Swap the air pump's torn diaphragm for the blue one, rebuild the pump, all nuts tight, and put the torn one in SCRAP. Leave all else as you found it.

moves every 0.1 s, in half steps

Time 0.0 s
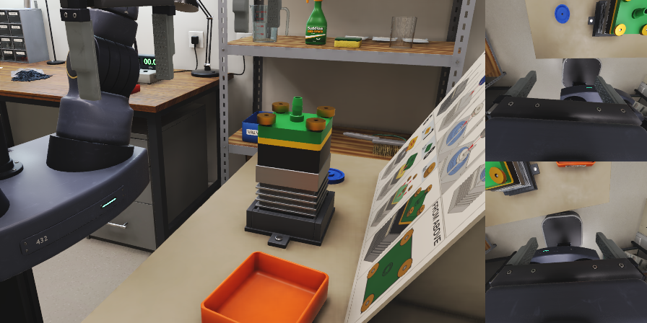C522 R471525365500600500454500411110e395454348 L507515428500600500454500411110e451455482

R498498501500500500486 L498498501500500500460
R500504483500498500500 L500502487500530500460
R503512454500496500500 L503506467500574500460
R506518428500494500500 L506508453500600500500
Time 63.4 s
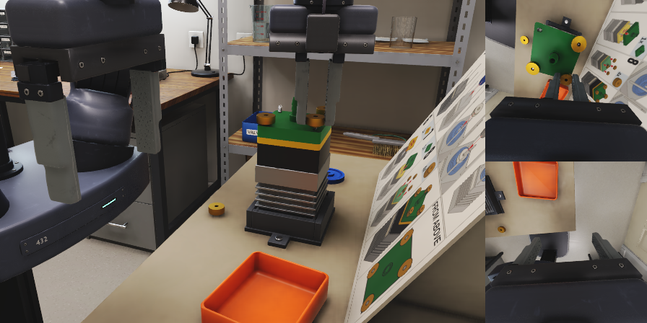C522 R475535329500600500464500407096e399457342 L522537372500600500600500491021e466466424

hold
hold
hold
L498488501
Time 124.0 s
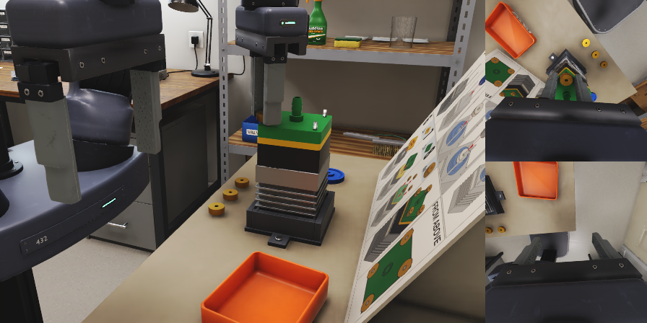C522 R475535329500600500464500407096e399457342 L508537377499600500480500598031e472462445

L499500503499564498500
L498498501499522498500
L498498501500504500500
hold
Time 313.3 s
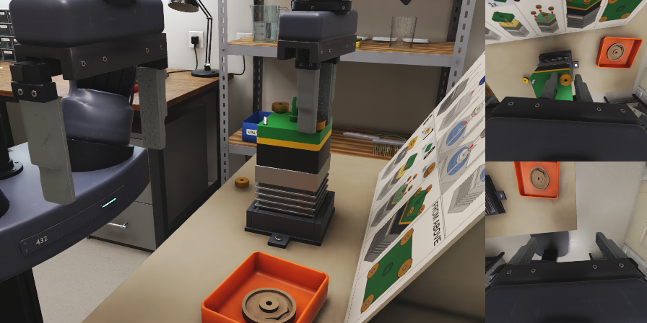C522 R475535330500600500463500407110e399457342 L522538371500600500445500417031e471466430

L499500503500390500500
L499500503500386500500
L499498503498388501500
L498498501498388501500
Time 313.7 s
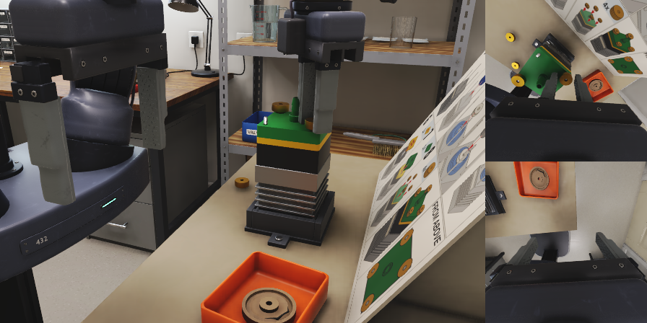C522 R475535330500600500463500407110e399457342 L522538371500600500537500407031e467466426

L499500503500390500500e479506471
L498498501500390500500
L498498501500396500469
L499498503500434500500
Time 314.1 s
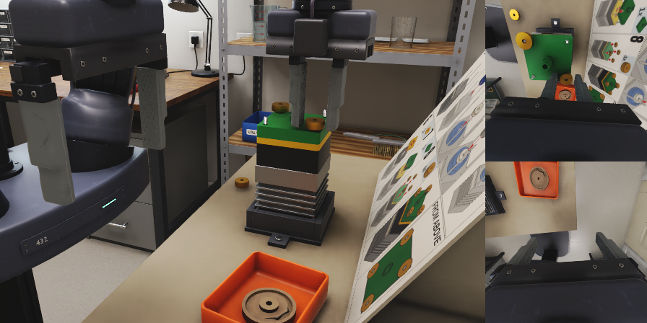C522 R475535330500600500463500407110e399457342 L522538371500600500590500456031e463467421

L499500503500478500500
hold
hold
hold
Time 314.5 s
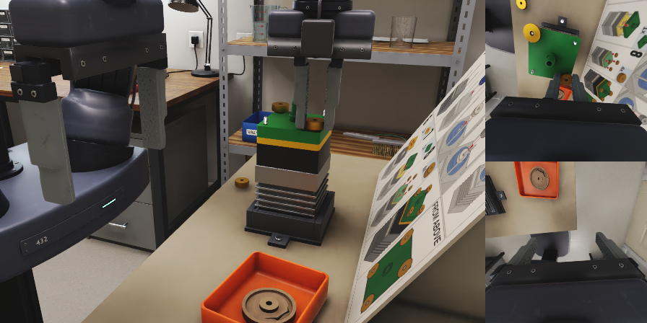C522 R475534330500600500463500407110e399457342 L522538371500600500597500474021e462467420

L499498503500508500500
L499500503500548500500
L499500503500592500500
L499500503500608500500
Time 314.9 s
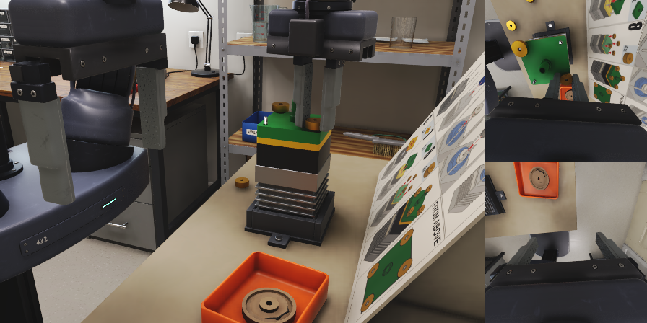C522 R475534330500600500463500407110e399457342 L522538371500600500574500433021e464467423

L499500503500614500500
L499500503500612500500
L499500503500612500500
L499500503500612500500
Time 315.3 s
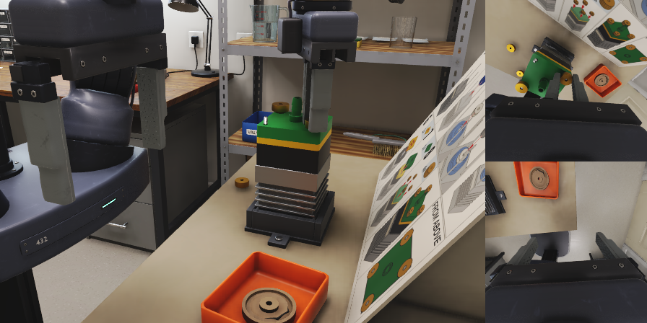C522 R475535330500600500463500407110e399457342 L522538371500600500498500400021e469466427

L499500503500614500500
L498500501500612500500
L498500501500614500500
L498500501500614500500
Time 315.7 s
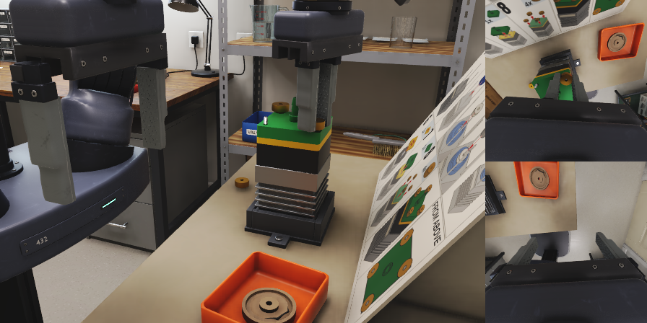C522 R475534330500600500463500407110e399457342 L522538372500600500423500436021e473467432

L498500501500614500500
L498500501500612500500
L498500501500612500500
L498500501500614500500
